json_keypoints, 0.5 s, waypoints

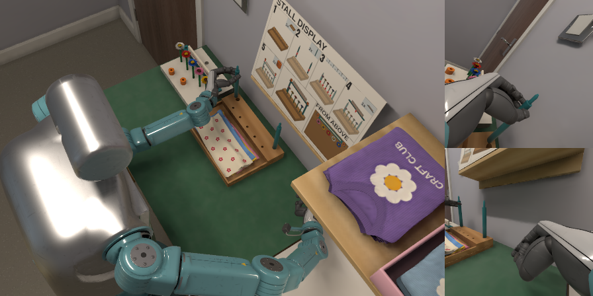R 610 -190 77, 8 74 -67, 90 24 37, 0, tips 21 44 80, 18 47 124, 6 44 75. L 661 287 183, 99 -8 -12, -7 -100 3, 11, tips 15 -31 125, 21 -56 126, 4 -58 126. Base. Camera 64 -550 1399, 28 42 -86, 85 -53 2
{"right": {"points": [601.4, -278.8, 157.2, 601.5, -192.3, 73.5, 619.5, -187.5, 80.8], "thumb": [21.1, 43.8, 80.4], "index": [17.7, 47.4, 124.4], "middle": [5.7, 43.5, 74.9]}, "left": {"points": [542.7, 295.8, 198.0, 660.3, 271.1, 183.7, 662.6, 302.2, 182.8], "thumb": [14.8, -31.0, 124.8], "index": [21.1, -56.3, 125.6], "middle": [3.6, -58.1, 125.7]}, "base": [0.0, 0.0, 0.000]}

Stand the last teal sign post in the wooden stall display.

{"right": {"points": [601.5, -278.8, 157.1, 601.6, -192.2, 73.4, 619.6, -187.5, 80.7], "thumb": [21.1, 43.9, 80.5], "index": [17.7, 47.4, 124.7], "middle": [5.7, 43.5, 74.8]}, "left": {"points": [546.1, 299.5, 196.1, 664.4, 280.8, 183.4, 665.8, 300.7, 183.3], "thumb": [14.1, -41.2, 121.8], "index": [20.7, -47.5, 122.3], "middle": [3.7, -56.5, 125.2]}, "base": [-0.1, 0.0, 0.000]}
